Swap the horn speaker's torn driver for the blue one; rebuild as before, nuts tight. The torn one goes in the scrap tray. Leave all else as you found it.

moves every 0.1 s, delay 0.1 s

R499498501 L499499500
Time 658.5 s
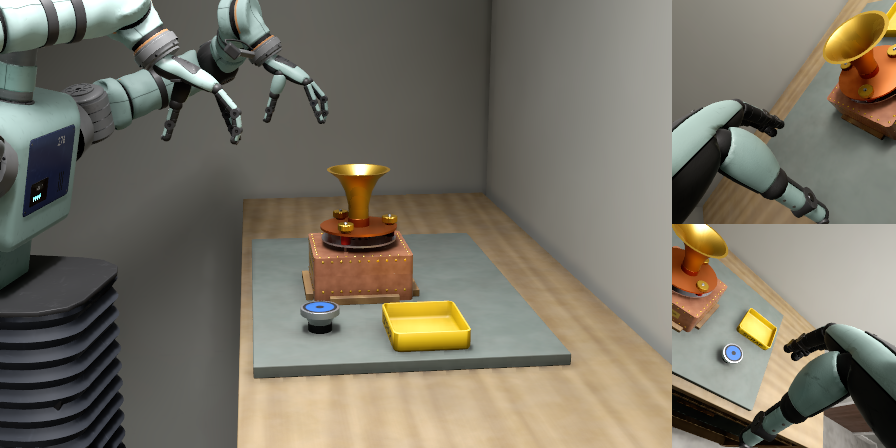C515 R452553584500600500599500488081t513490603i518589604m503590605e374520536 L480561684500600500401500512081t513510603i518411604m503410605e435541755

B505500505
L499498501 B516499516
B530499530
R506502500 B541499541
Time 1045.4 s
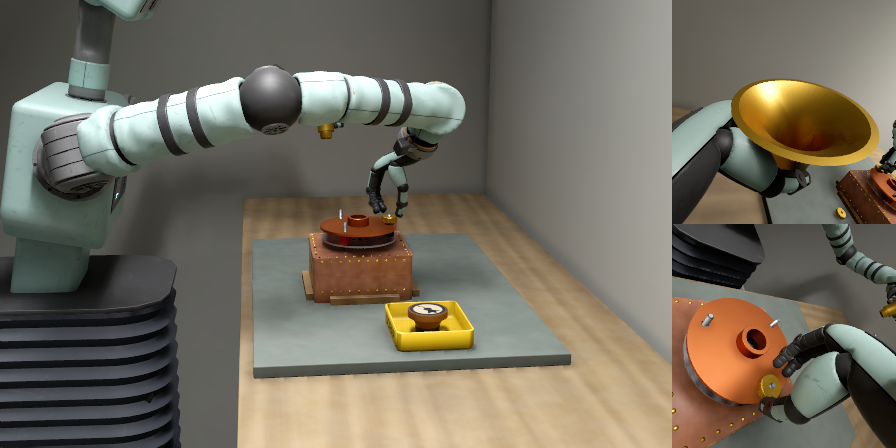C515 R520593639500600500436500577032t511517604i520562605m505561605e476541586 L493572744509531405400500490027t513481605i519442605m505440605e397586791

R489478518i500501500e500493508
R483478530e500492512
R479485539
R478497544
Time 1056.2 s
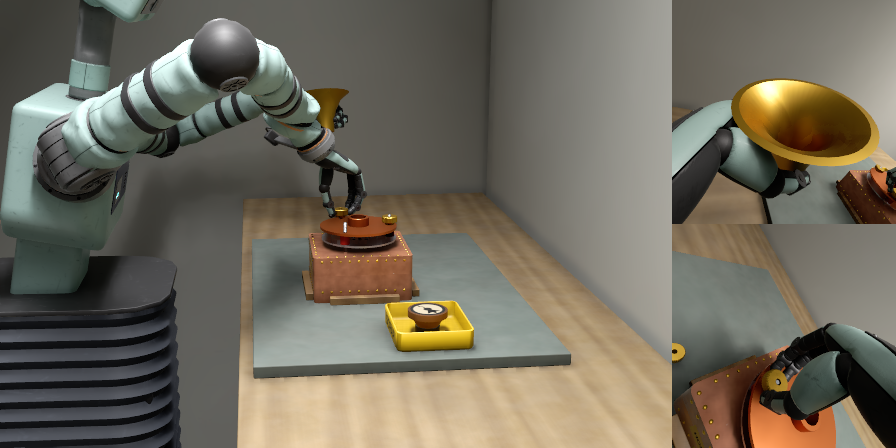C515 R501596649500600500587500549018t513523604i520554605m505553605e462524571 L493571744509531405400500490028t513481604i520442606m505440605e397586791

R497499499500545501500i499494498
R497499500499555500500t501514496
R497499500499558499500
R498499499499558499500
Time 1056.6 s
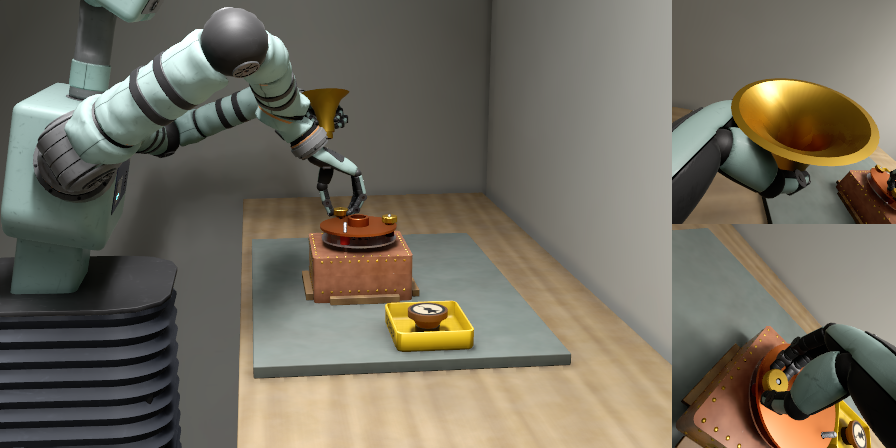C515 R500596649499600500599501485018t512523604i520554605m505554606e465518589 L493572744509531405400500490028t513481604i520442606m505440605e397586791

R498499499500558500500t502514496i499493498
R498499499500557500500
R498499499499557500500
R498499500499558500500
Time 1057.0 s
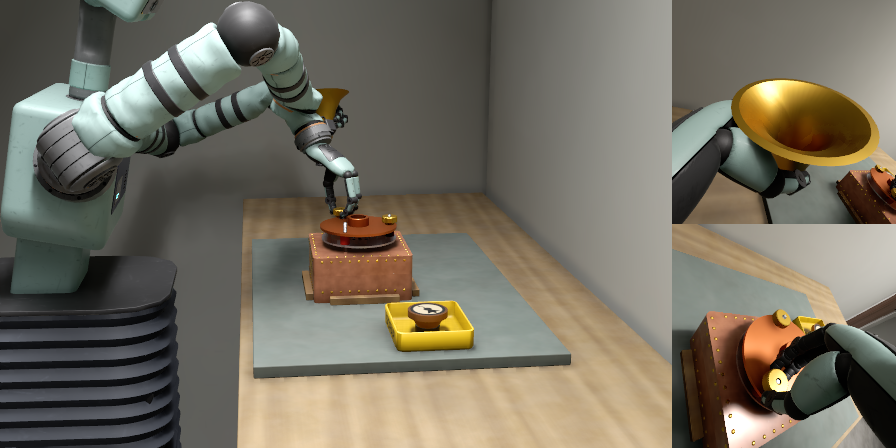C515 R500596649500600500552501414018t512523604i520554605m505554605e468520607 L493572744509531405400500490028t513481604i520442606m505440605e397586791

R499499500500557500500
R499499499500556500500
R499499499500557500500
R499499499500557500500
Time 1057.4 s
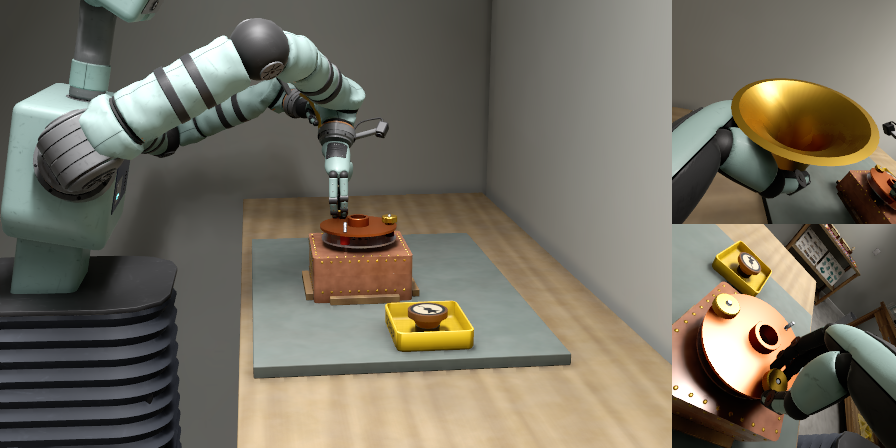C515 R500596649500600500467500406018t512523604i520554605m505554606e471528614 L493571744509531405400500490028t513481604i520442606m505440605e397586791

R499499499500556500500
R499499499500556499500
R499500498500557499500
R499500498501557500500
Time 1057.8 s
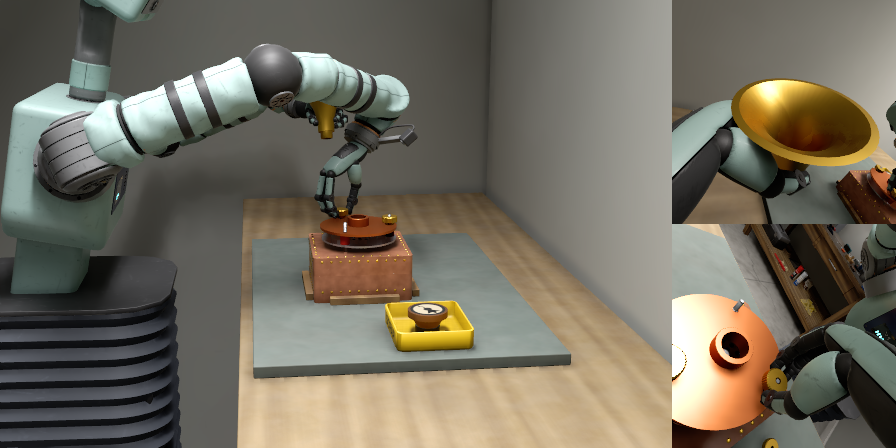C515 R500596649500600500406500465018t512523604i520555605m505554606e476538604 L493571744509531405400500490028t513481604i520442606m505440605e397586791

R499500498501556500500
R499500498500556500500
R498499498500557500500
R498499498501557499500
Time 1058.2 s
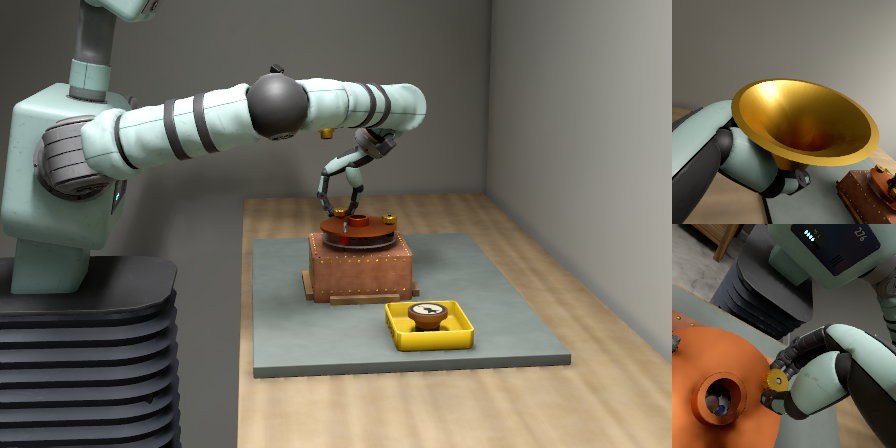C515 R500596649500600499412500548018t512523604i520554605m505554605e476546582 L493571744509531405400500490028t513481604i520442606m505440605e397586791

R499500498501558499500
R498499498501558499500t503515496m500490496
R498499498501554499500
R498499498502536500500 Lt502488497i499507498
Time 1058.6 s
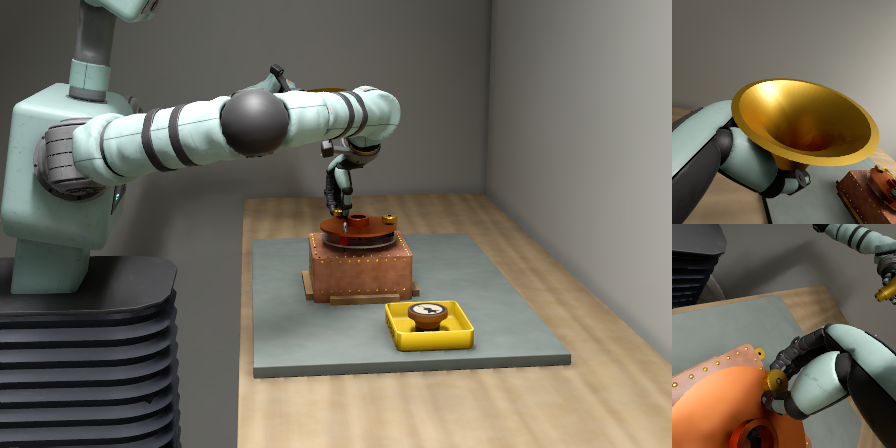C515 R500596649500600499481501598018t512523604i520554605m505554606e468544564 L493571744509531405400500490028t513481604i520442606m505440605e397586791

R498499498502517500500
R498499499500509499500
R497499499500508499500
R497499498500508499500
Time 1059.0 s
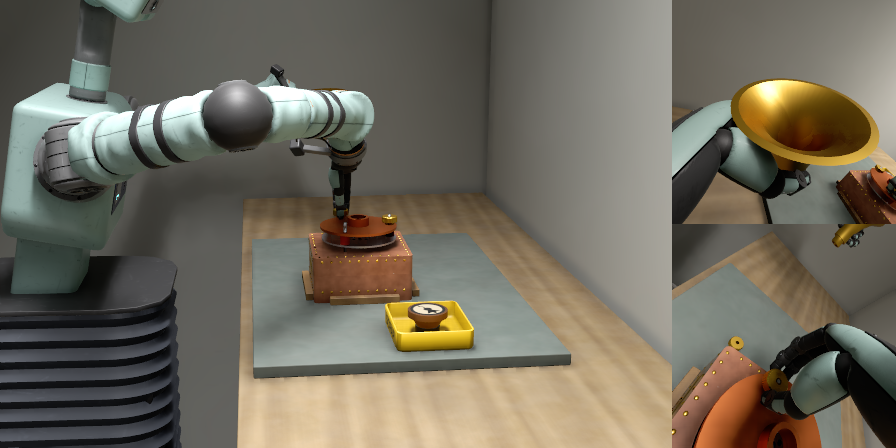C515 R500596649499600500510500599018t512523604i520554605m505554605e466542562 L493572744509531405400500490027t513481604i520442605m505440605e397586791

R498499498500508499500
R498499499500508499500
R497499499500507499500
R498499498500507499500
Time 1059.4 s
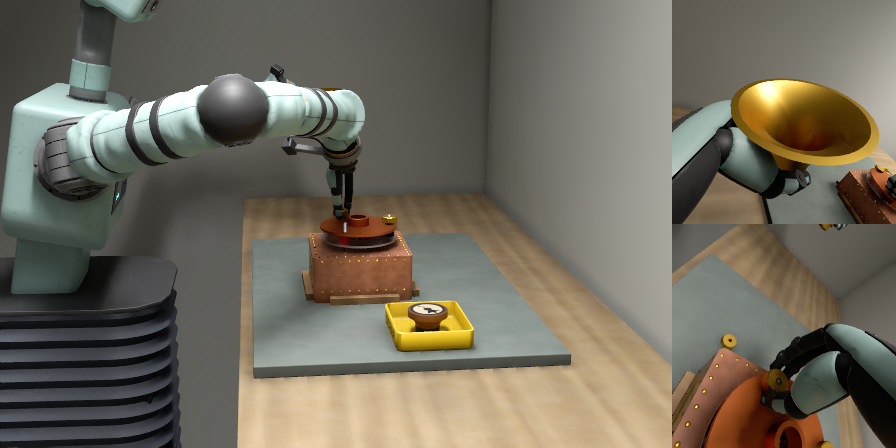C515 R500596649499600500523500597018t512523604i520554605m505554606e465540561 L493571744509531405400500490027t513481604i520442605m505440605e397586791

R498499499500508500500t504514496
R497499499500508500500
R493501504500505500500e498478511
R492502504499505501500e491446528
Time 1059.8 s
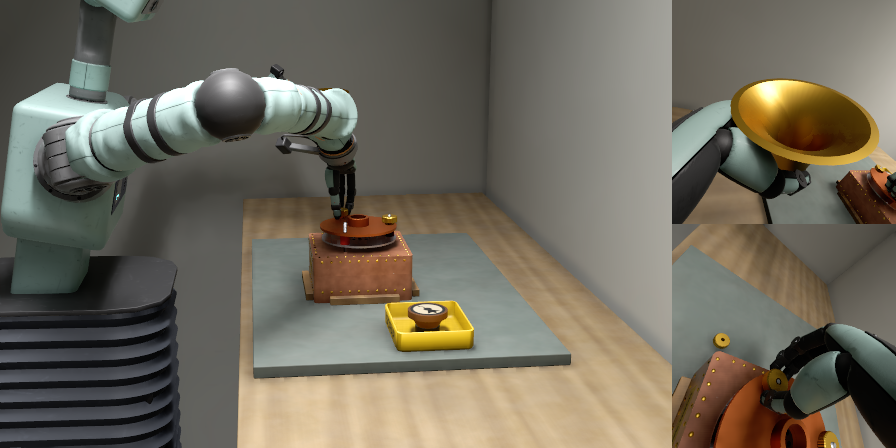C515 R500596649499600501535500594018t512523604i520554605m505554605e464535562 L493572744509531405400500490027t513481604i520442605m505440605e397586791

R498499498499507499500t504516495i499496499m500491496e486442531
R500497496499506498500t505519495m500490496
Ri499494499
Rt503519494i499493498m499489495
